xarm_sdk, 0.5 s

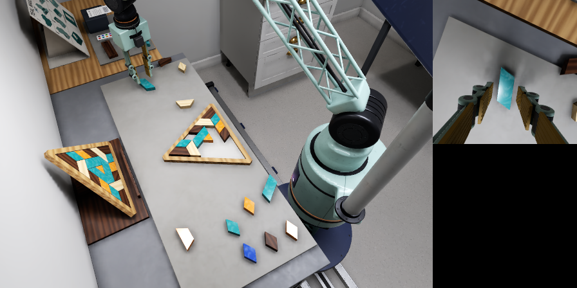R 856 -146 79, -1 1 -100, -49 -87 0, 50. Base. Camera 250 681 926, 19 -55 -81, -95 -30 -1
arm.set_servo_cartesian([856.4, -146.1, 79.0, -179.9, 0.5, -29.1])
arm.set_gripper_position(239)
base.move(0.0, 0.0, 0.0)

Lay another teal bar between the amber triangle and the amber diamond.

arm.set_servo_cartesian([854.5, -146.2, 64.5, -179.8, -0.2, -29.1])
base.move(0.0, 0.1, 0.0)
